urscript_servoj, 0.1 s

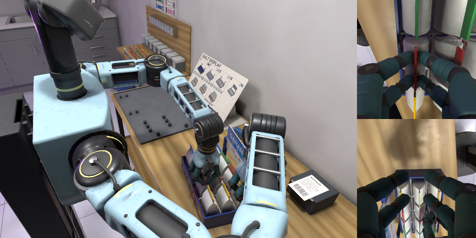R joints 104 74 -97 121 -83 93 60, 401 -290 238, 0 1 -100, -97 23 0, 18, tips 18 -17 131, 19 17 131, -19 17 131, -19 -17 131. L joints 92 -4 -103 85 -88 78 76, 382 -106 130, 1 1 -100, 98 -21 0, 1, tips 19 7 131, 19 -10 131, -19 -10 130, -19 7 131. Torso joints 778. Base. Camera 64 -573 768, 35 74 -57, 90 -44 -1
servoj([1.8138, 1.2963, -1.6897, 2.1134, -1.4532, 1.6275, 1.0486]) # right
rq_move(213) # right
set_thumb([0.018, -0.017, 0.131]) # right
set_index([0.019, 0.017, 0.131]) # right
set_middle([-0.019, 0.017, 0.131]) # right
set_ring([-0.019, -0.017, 0.131]) # right
servoj([1.5998, -0.0749, -1.7953, 1.4768, -1.5294, 1.3594, 1.3340]) # left
rq_move(253) # left
set_thumb([0.019, 0.007, 0.131]) # left
set_index([0.019, -0.010, 0.131]) # left
set_middle([-0.019, -0.010, 0.130]) # left
set_ring([-0.019, 0.007, 0.131]) # left
set_torso([0.778])
set_base([0.000, 0.000, 0.0000])

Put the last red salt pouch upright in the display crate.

servoj([1.8655, 1.3417, -1.6396, 2.1082, -1.3994, 1.7262, 1.0074]) # right
set_index([0.019, 0.018, 0.130]) # right
servoj([1.6169, -0.0667, -1.7791, 1.4888, -1.5160, 1.3747, 1.3352]) # left
rq_move(220) # left
set_thumb([0.019, 0.018, 0.130]) # left
set_index([0.019, -0.020, 0.131]) # left
set_middle([-0.019, -0.020, 0.130]) # left
set_ring([-0.019, 0.017, 0.131]) # left
